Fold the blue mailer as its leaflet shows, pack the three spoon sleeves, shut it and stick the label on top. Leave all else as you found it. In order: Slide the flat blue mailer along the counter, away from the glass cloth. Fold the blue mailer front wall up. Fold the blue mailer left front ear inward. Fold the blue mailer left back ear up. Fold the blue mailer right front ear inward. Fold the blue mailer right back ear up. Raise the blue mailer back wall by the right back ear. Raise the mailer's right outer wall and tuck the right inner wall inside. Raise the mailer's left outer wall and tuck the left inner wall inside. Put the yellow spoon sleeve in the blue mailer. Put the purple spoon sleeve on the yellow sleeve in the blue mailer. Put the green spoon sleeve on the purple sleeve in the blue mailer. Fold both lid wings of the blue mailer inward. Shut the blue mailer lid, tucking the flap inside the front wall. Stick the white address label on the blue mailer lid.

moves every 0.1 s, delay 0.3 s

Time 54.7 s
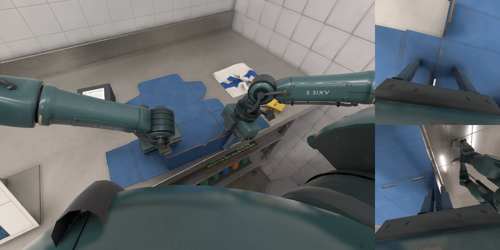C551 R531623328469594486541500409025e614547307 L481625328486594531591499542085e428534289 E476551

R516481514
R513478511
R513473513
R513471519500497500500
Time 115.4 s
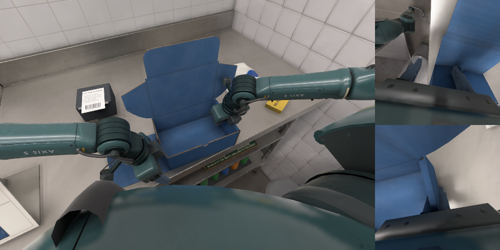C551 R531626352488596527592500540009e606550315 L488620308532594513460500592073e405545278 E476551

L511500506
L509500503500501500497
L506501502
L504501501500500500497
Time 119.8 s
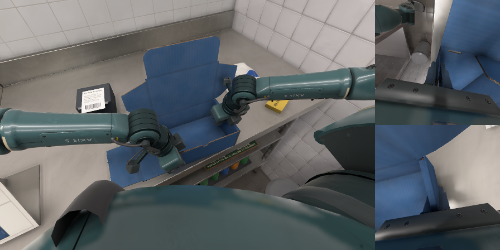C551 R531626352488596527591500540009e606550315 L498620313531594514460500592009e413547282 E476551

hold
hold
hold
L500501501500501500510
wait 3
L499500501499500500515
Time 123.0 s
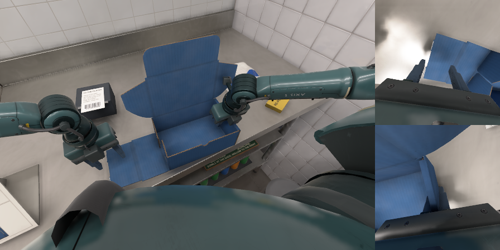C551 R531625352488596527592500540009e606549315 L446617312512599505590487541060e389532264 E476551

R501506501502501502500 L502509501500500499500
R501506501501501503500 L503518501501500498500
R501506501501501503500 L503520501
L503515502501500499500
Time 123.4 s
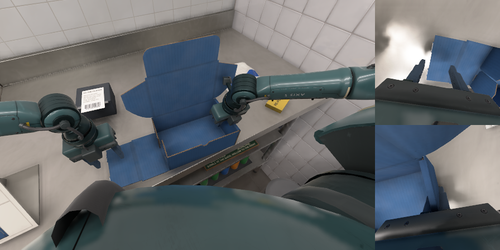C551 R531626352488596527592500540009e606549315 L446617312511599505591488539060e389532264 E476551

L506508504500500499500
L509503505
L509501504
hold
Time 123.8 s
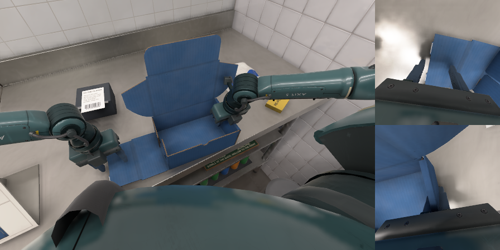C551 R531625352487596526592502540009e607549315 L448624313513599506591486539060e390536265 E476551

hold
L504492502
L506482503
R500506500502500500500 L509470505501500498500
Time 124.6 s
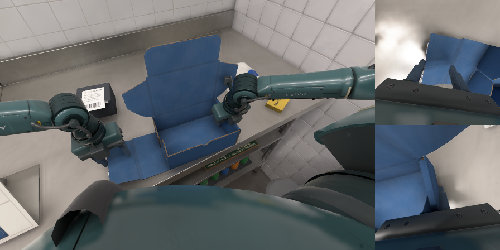C551 R532626352488596527592500540009e607549315 L451616314513599505591486539059e391534267 E476551

L527461513502500495500
L531465515503500494500
L535469517503500494500
L540473519503500494500e522491517
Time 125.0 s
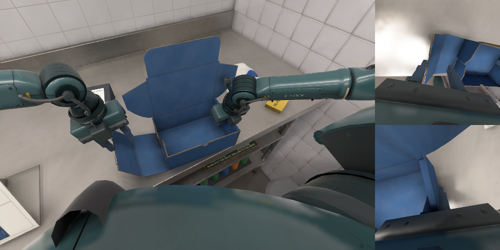C551 R532626352488596527592500540009e606550315 L461598318520598508590479539050e394525268 E476551

L544479520503500494500e526492519
L545486521503500495500
L541490519502500496495
L517487509501500497500
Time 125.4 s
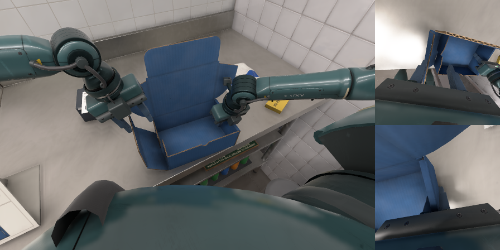C551 R531626352488596527592500539009e606550315 L477587325527595512587470538050e402522275 E476551

L489483497501500498491
L464490486
L453504480500500500495
L450512477
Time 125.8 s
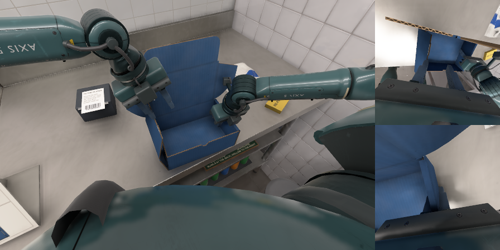C551 R531626352488596527592500540009e606550315 L486582329531594513586466538041e409521279 E476551

L450514477499500500487e463506464
L452516479
L455520481500500500484
L460527483
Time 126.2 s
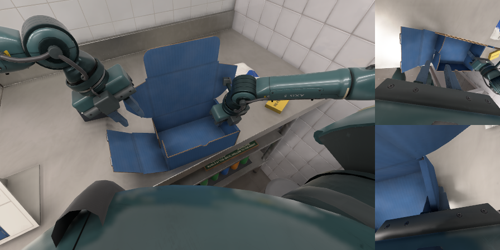C551 R531626352488596527592500540009e606550315 L465584320532594514586466538026e391523264 E476551

L464533484499500500487
L468539486
L475539488e490515483
L486526493e495509491
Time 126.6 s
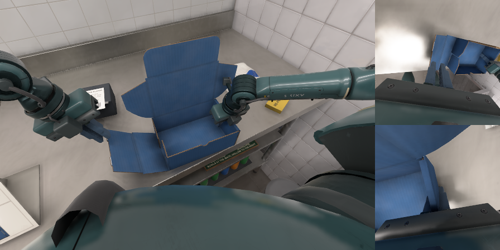C551 R531626352488596527592500540009e606550315 L449592314532594514586465537006e382527254 E476551

L495510498
hold
hold
L495515501
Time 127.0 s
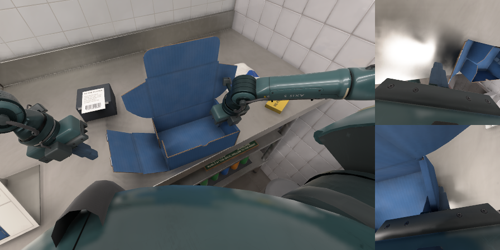C551 R531626352488596527592500540009e606550315 L441605309532594514586465538000e377534246 E476551

L494528501500501501500
L508524506
L527506514501500499510
L539486518502500495506
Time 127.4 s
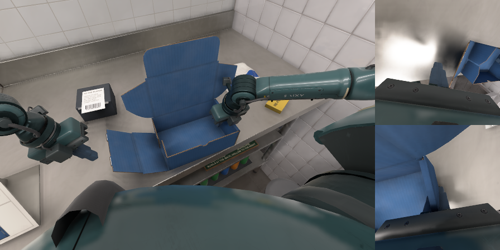C551 R531626352488596527592500540009e606550315 L439610310531594513586466537000e377536246 E476551

L542473519504500492505e512495519
L542466519505500490500e510492516
L542467519504500490510e511494517
L538475517503500493500e514494519
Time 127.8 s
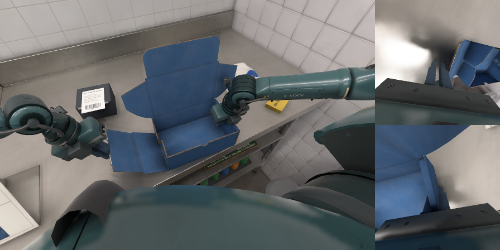C551 R531626352488596527592500540009e606550315 L452607316537592516584460536006e382537255 E476551

L534485515501500497515
L532494515500500499500
L533497516500500499526
L532503512500500500500
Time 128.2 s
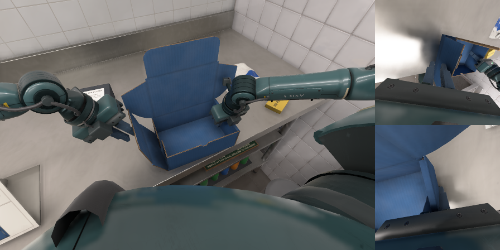C551 R531626352488596527592500540009e606549315 L467597322545587520580450534020e386534261 E476551

L530506508500500502526
L523514505497500508500
L514520505494500514505
L508523504494500513500
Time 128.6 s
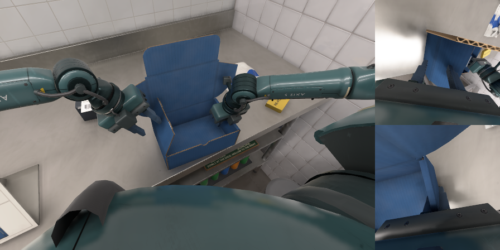C551 R531625352488596527592500540009e606549315 L481596327545587519580451534056e398533273 E476551

L503524502496500509492
L500522500497500506500
L499520500497500506491
L499516500498500507500
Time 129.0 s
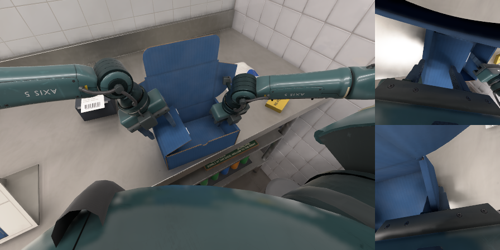C551 R531625352488596527592500540009e606550315 L486604328531594513587467537054e409533281 E476551

L497515500498500507491
L496513499497500507500
L496514500496500508500e515498507
L498513502498500511500
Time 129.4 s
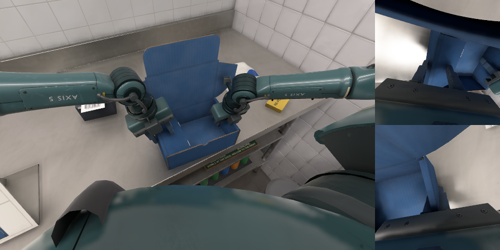C551 R531625352488596527592500540009e606550315 L485610328522597510589476538038e413534283 E476551

L499511505501500513500
L499511506502499514500
L498510507503499513503
L497512507506500512500
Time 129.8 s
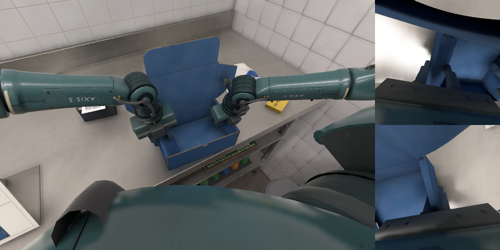C551 R531627352488596527592500540009e606550315 L484616328510599507591488539037e419534286 E476551

L497512507510500511490
L496510506512500510500
L495507505512500508473
L497507503508501502500
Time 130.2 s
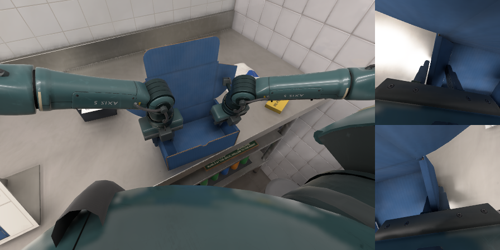C551 R531626352488596527592500540009e606550315 L484621331491598516592502539038e430533289 E476551

L498508501505500499490
L499508500504499498492
L499508500503499497493
L498504500503499495483
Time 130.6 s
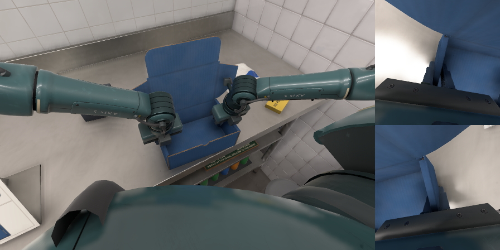C551 R532627353488596527592500539009e606550316 L481621332490596527592499539014e429530289 E476551

L499504500502500495500
L500504500501500499500
L499504500499500504500
L499504500499500503500
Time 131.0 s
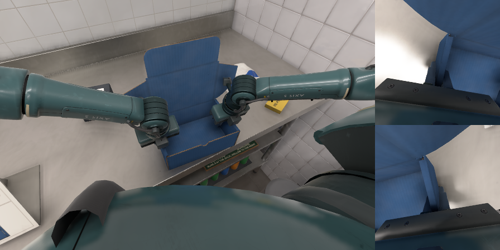C551 R531626352488596527592500539009e606550315 L480622331492595530592496540010e426530288 E476551

hold
L500504501500500501500
hold
L500504501500500501508
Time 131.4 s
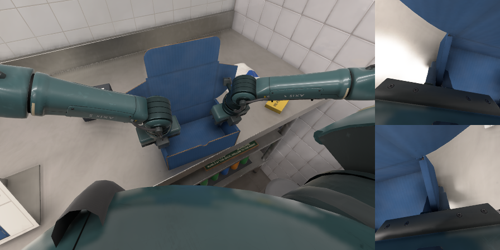C551 R531626352488596527592500540009e606550315 L480622331489595528592499539008e428530289 E476551

L499508500
L498513500
L498518500500500500508
L498522500
L498523500499499500508
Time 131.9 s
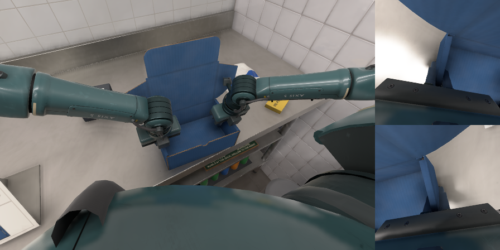C551 R531626352488596527592500540009e606550316 L480622331488595528592500539009e429530289 E476551

L498524500
hold
L498516500
hold
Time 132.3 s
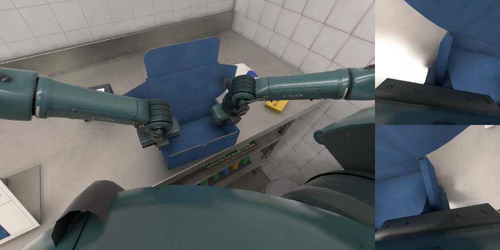C551 R531627353488596527592500540009e606550316 L480624331488595529592499539010e429532289 E476551

hold
L498516500500500501510
L498516500500500501504
hold
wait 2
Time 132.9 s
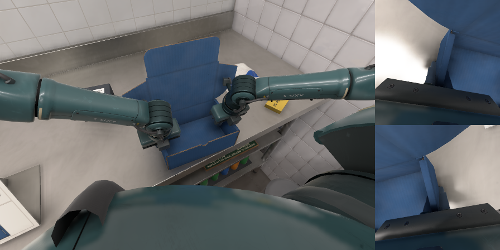C551 R531626353488596527592500540009e606550316 L480625331488595528592500539012e429533290 E476551

hold
hold
R500505501 L498503502502500502510
R499503501 L499491502502500502522
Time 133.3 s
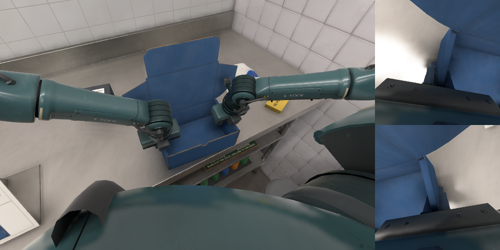C551 R531626353488596527592500540009e606550316 L480625331489596527592499539014e429533289 E476551

R498503505 L501476500
R496503510 L503462496501500500522
R495503514 L504454493496500498500
R495502515502501500515 L504453492491500496508
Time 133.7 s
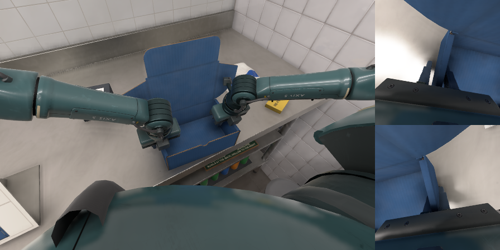C551 R531626352488596527592500540009e606550315 L480621330488595527592500539036e428530288 E476551

R496498511 L500467492492500497500
R498492505502501501527 L495483493
R501480499 L491492493
R503465495500501500523 L490491492501497499506
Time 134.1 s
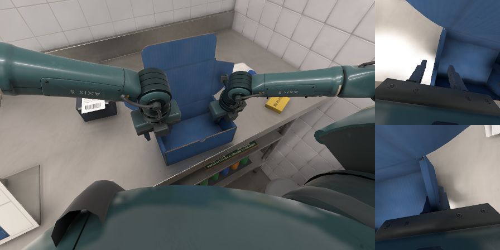C551 R529626357489596527592500540018e603551317 L481603327492598520592500539053e424521286 E476551

R503454491495501498500 L488490491503484494500e484488490
R505452490490502496514 L487490490506470489504
R514465494490508498500 L485491489507462487500
R527479498492516501515 L485493487507461486505
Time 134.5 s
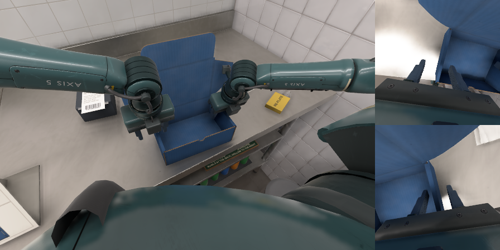C551 R530616356489596527592500539050e605548316 L478600324492598520591499542059e420518284 E476551

R541486501494521502500 L485495486506461485500
R549486504495521502517 L486496485505461484504
R555488510495521502500 L485497484504461483500
R559492517495522501505 L484498484504461482504
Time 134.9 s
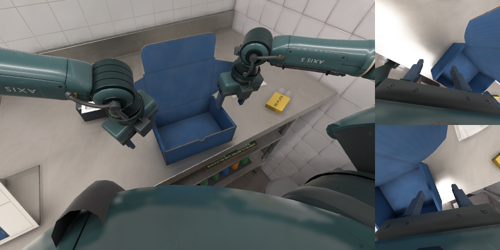C551 R538603354493598517597503524073e609543314 L472596319499596527555479580068e411514278 E476551

R558499525495522501500 L485498485503462482500e472507478
R556506532495521501500 L485498486502462481504e474509477
R553511536495521500500 L486499487501462480500e474511476
R550512537495522500500 L488499488501462479500
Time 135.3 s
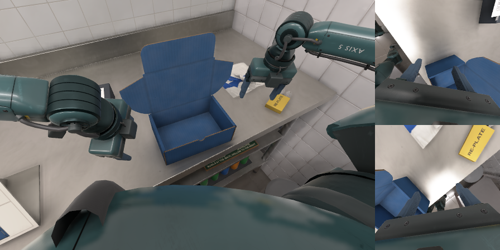C551 R561598359496599511600505493088e618539302 L465594313506594534498466594076e399516270 E476551

R545511534496522499500 L489499489500463479500
R540511530496521499500 L490499490499464479505
R531509524497520499500 L491498491499464478500
R524507518497519498500 L493499493499466479500e484517478
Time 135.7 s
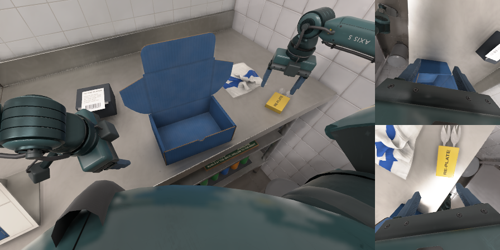C551 R583602374497600505592504462088e617539303 L460594307513591540442474577080e388520260 E476551

R514504511498513498500 L496500496499479486500
R506502506 L499500498499492494500
R501501502500501500500 L500500500
hold
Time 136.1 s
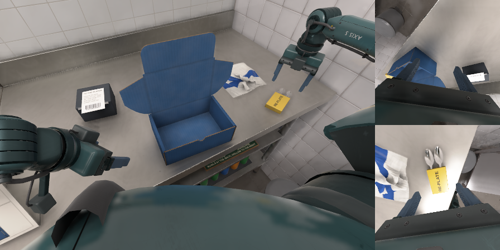C551 R596605383500600500577500437088e612542310 L456593304519587546408499538085e379529249 E476551

hold
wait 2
R500500499
L499500499
R500500499
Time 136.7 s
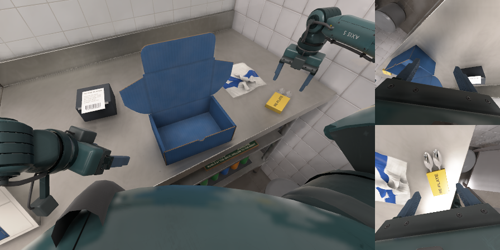C551 R596606384500600500577500436088e611542310 L456593304519587546407500537085e379530248 E476551

hold
hold
R501512501500500500497
R502525502500501500496e497501503
